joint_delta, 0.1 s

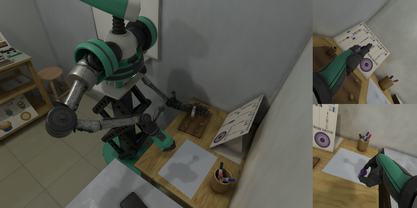R joints 45 74 -78 128 17 -50 103, 414 -208 152, 11 32 -94, 95 -30 1, 9, tips 16 28 124, 16 61 125, 6 45 63, -10 43 56, -22 42 51. L joints -14 3 -7 83 -13 30 99, 452 111 106, 62 -78 3, -77 -62 -12, 41, tips 74 -89 81, 27 -142 98, 5 -149 106, -17 -140 102, -39 -119 90. Torso joints 320. Base. Camera 588 -732 916, -33 68 -66, 89 45 1

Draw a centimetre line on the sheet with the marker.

R501498500499502498498491t502520494i503481493m500500500r500500500l500500500 L503501500493504504506469t489495501i497552522m500522515r500512510l499499498 B500500500
